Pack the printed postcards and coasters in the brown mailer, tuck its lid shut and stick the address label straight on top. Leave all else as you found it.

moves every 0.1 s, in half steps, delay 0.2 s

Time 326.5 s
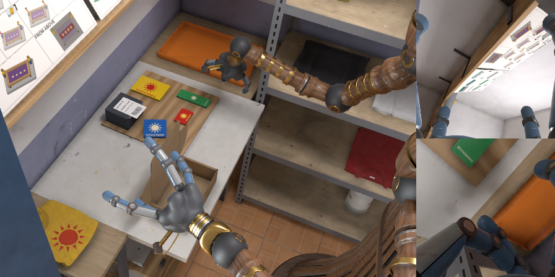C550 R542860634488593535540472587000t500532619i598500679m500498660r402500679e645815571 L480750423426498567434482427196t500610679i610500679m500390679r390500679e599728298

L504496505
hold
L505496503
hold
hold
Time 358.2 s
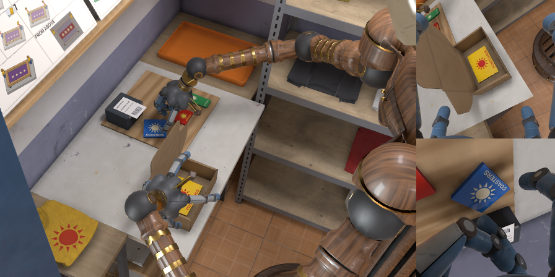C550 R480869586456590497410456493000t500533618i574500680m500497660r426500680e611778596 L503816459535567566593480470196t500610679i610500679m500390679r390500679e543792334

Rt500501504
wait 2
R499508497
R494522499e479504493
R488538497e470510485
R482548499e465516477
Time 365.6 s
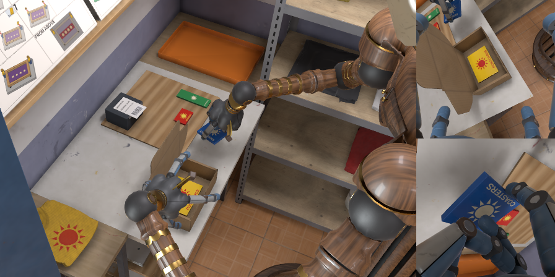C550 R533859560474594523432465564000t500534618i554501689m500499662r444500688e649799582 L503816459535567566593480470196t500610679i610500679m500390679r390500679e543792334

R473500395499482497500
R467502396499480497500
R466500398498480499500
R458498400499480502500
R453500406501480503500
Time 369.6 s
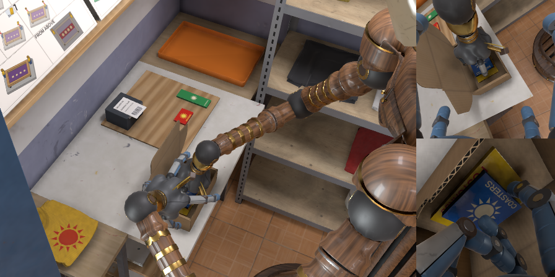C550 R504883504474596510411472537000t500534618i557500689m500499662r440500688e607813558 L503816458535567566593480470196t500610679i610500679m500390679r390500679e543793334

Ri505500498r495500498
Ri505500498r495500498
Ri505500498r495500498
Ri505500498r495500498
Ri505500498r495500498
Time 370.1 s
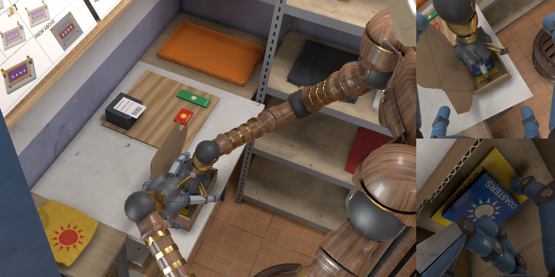C550 R504883504474596510411472537000t500534617i564500686m500499662r433500685e607813558 L503816458535567566593480470196t500610679i610500679m500390679r390500679e543793334

Ri505500498r495500498
Ri505500498r496500498
R502496501i504500498r498500498
R503490499i502500498r500500498
R504480500i499500498r502500498
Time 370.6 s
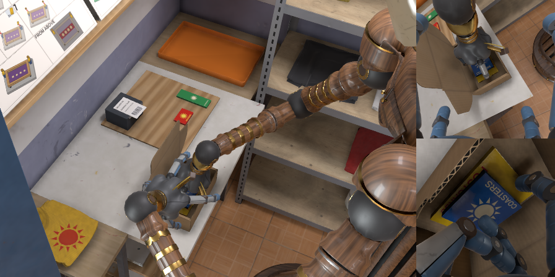C550 R504883504474596510411472537000t500534617i571500683m500499662r427500682e607814558 L503816458535567566593480470196t500610679i610500679m500390679r390500679e543793334

R508464498i497500499r503500499
R514448496502500501500i496500499r504500499
R523434492504500505500i496500498r504500499
R531426490502500508500e505492515
R536428489504500509500i497500498e507492516
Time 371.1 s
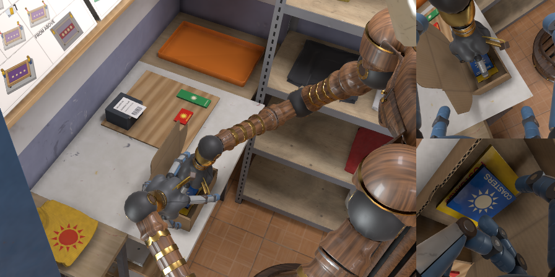C550 R506874503473596511412471537000t500534618i568500681m500499662r431500680e608813559 L503816459535567566593480470196t500610679i610500679m500390679r390500679e543793334

R536434489505500507500e506494510
R529450489503500506500i499500500e501496505
R520468493502500504500
R511486497
R505496499
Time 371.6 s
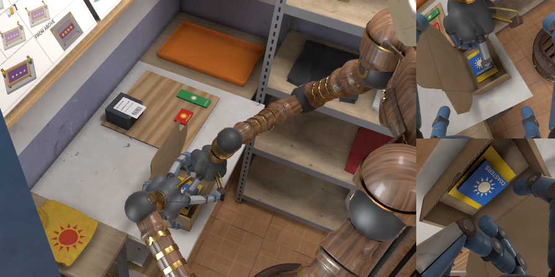C550 R515856500465593514414463535000t500534618i565500679m500499662r433500679e611811563 L503816458535567566593480470196t500610679i610500679m500390679r390500679e543793334

hold
hold
hold
hold
Rt500491522i513500500m500510507r507500501
Rr505500502
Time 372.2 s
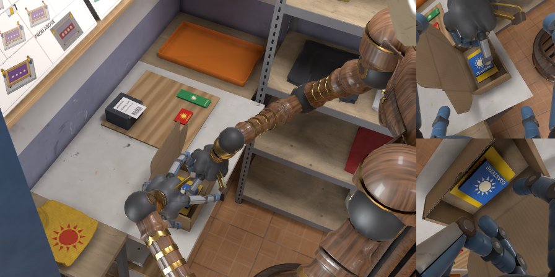C550 R515856500466593514414463535000t500534617i565500679m500499662r433500679e611811563 L503816459535567566593480470196t500610679i610500679m500390679r390500679e543792334

Rt500491522i512500500m500510507r505500502
Rt500491517i506500500m500511507r505500502
Rt500490515m500510505r506500501
Rt500489514m500509504r507500501
Rt500488514m500509503r508500500
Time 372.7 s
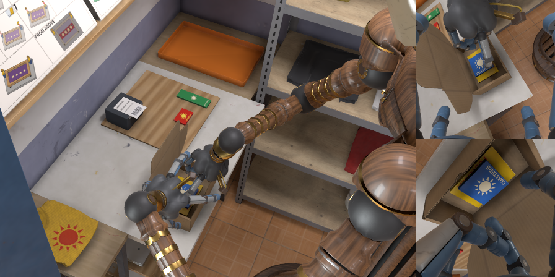C550 R515856500466593514414463535000t500526637i578500679m500513672r438500681e611811563 L503816459535567566593480470196t500610679i610500679m500390679r390500679e543792334

Rt500487514m500509503r508500500
Rt500487511m500509503r509500500
Rt500492503m500509502r509500499
Rt500492503m500508501r509500499
Rt500492503m500505501r509500499
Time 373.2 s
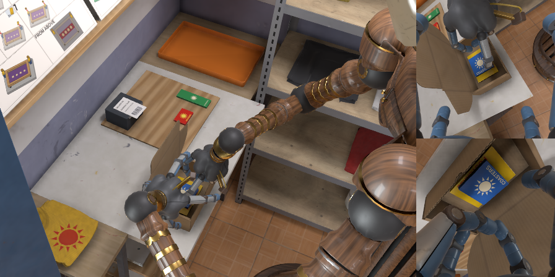C550 R515856500466593514414463535004t500505661i579500679m500528678r451500682e611811563 L503816459535567566593480470196t500610679i610500679m500390679r390500679e543792334

Rt500492503r509500499 Lt500503498m500500499r500500499
Rt500492503r509500499 Lt500487504m500513504r513500504
Rt500492502r509500498 Lt500480506m500513504r513500504
Rt500492502r507500498 Lt500480506m500513504r513500504
Rt500492502 Lt500480504m500513503r513500503
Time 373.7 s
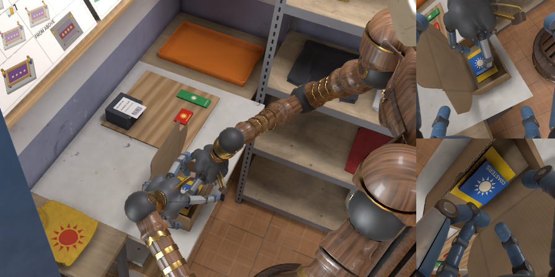C550 R515856500466593514414463535020t500494664i579500679m500535679r463500680e611811563 L503816459535567566593480470196t500609679i610500679m500393679r393500679e543792334

Rt500492502 Lt500480503m500513502r513500502
Rt500492502r501500500 Lt500479502m500513502r513500502
Rt500492501 Lt500479501m500513502r513500502
Rt500492502 Lt500480500m500513501r513500501
Rt500488509 Lt500480498m500513501r513500501
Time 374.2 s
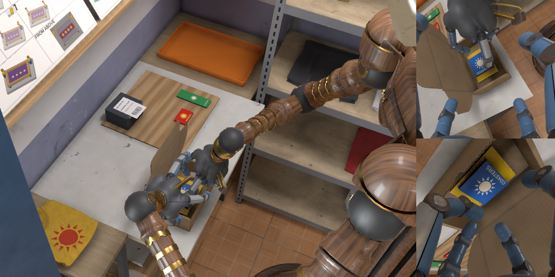C550 R515856500466593514414463535034t500481669i579500679m500535679r470500679e611811563 L503816459535567566593480470135t500570687i610500679m500416685r416500685e543792334

Rt500493507 Lt500485498m500513500r513500500
Rt500494506 Lt500489497m500513500r513500500
Rt500496503 Lt500492497m500513499r513500499
Lt500492496m500513499r513500499
Lt500492495m500513498r513500498
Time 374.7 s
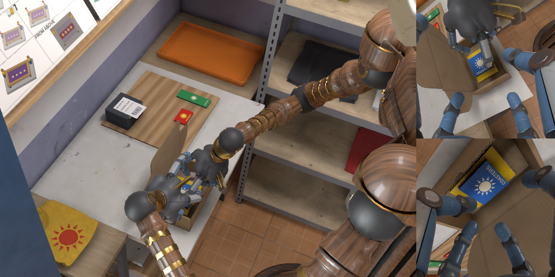C550 R515856500466593514414463535046t500469676i579500679m500535679r470500679e611811563 L503816459535567566593480470093t500546685i610500679m500433686r433500686e543792334

Lt500494496m500513498r513500498
L504498500m500513497r513500497
Lm500513497r513500497
Lm500512497r512500496
Lm500510498r512500496
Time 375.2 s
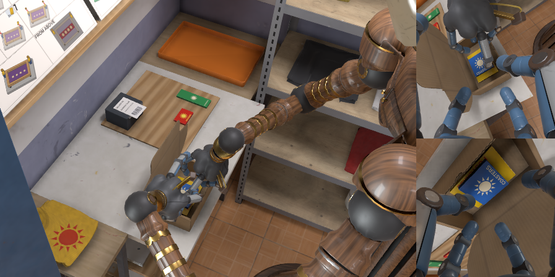C550 R515856500466593514414463535049t500466678i579500679m500535679r470500679e611811563 L503816458535567566593480470063t500535679i610500679m500453683r453500683e543792334

Lm500509498r512500496
Lm500507498r512500495 B497502499
Lr512500495 B491509494
L504498500r511500494 B482519488
Lm500501500r511500494 B473529483
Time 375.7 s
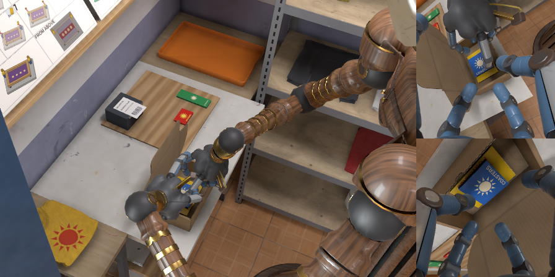C550 R515856500466593514414463536049t500466678i579500679m500535679r470500679e613811561 L504816458536567565593480470047t500535679i610500679m500469679r473500676e544793332

Lr511500494 B466536480
Lr510500493 B462541476
Lr510500493 B460544474
Lr510500493 B460544474
Lr510500492 B462541476
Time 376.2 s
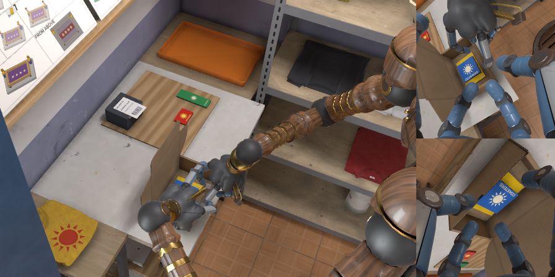C550 R533855487467593517417463542049t500466678i579500679m500535679r470500679e636811539 L519816446540567563591480463045t500535679i610500679m500470679r489500667e548793317

Lr509500492 B467536478
Lr509500492 B473529482
Lr508500491 B480520487
Lr508500491 B489511493
Lr508500491
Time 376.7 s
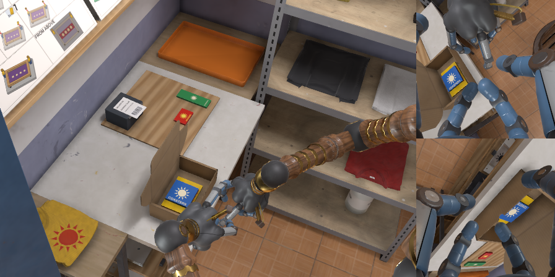C550 R549855472468593520421463548049t500466678i579500679m500535679r470500679e653811520 L531816433545566560588480456045t500535679i610500679m500470679r502500656e550792305

Lr507500491
Lr507500491
Lr507500490
Lr506500490
Lr506500490
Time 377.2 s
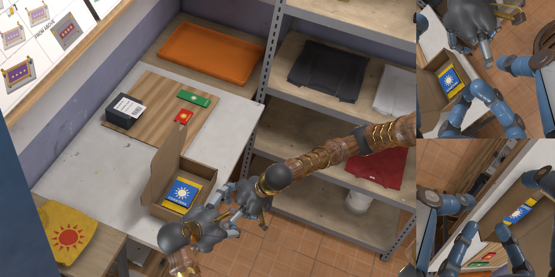C550 R551856472469593520421463549049t500466678i579500679m500535679r470500679e657811517 L533816433546567559587480455045t500535679i610500679m500470679r514500643e551792303

R503498499 L504498498r505500490
Lr505500490
Lr505500490
Lr504500490
R503504499 L503502499r503500491
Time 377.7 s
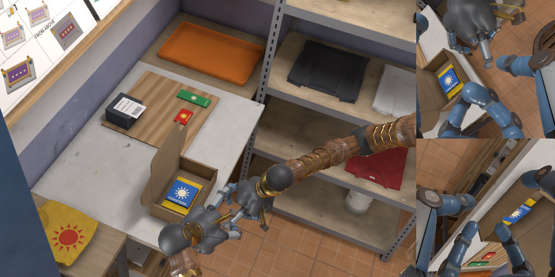C550 R552856471469593520421463549049t500466678i579500679m500535679r470500679e657811517 L533816432546567559587480455045t500535678i610500679m500470679r522500627e551793302

R503516499e498518499 L504516498e498516503
R503532499e498534499 L503532499r500500495e498534503
R503542499e498542499 L502544501e498542503
R502544501e498540499 L502544501e498542503
R502540501e497540501 L503538499e498540503
